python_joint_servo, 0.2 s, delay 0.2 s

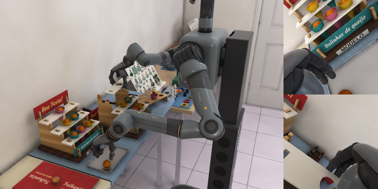R joints 49 27 -61 117 21 -100 77, 502 42 240, -1 -1 -100, 100 3 -1, 52, tips 16 11 124, 26 79 125, 6 80 124, -13 42 57. L joints -38 29 14 126 37 -55 -3, 347 445 69, 0 -1 -100, -100 -3 0, 46, tips 17 -16 124, 26 -78 125, 6 -78 125, -13 -40 67. Torso joints 742. Base. Camera -256 1287 837, 40 -81 -42, -90 -44 -1
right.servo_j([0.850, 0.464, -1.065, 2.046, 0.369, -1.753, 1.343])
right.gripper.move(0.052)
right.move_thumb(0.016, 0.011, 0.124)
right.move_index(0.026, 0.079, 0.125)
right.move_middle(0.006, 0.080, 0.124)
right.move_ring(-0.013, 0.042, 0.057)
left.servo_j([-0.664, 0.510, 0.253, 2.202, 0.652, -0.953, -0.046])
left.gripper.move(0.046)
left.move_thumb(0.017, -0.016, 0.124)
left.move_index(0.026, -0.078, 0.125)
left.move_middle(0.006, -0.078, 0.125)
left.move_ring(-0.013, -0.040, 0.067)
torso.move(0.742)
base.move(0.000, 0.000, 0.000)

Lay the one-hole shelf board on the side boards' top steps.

right.servo_j([0.834, 0.401, -1.145, 1.934, 0.305, -1.672, 1.378])
right.gripper.move(0.037)
right.move_thumb(0.017, 0.020, 0.124)
right.move_index(0.027, 0.074, 0.124)
right.move_middle(0.006, 0.076, 0.124)
right.move_ring(-0.013, 0.041, 0.058)
left.servo_j([-0.665, 0.509, 0.253, 2.202, 0.653, -0.952, -0.047])
left.move_thumb(0.017, -0.015, 0.124)
left.move_index(0.027, -0.078, 0.125)
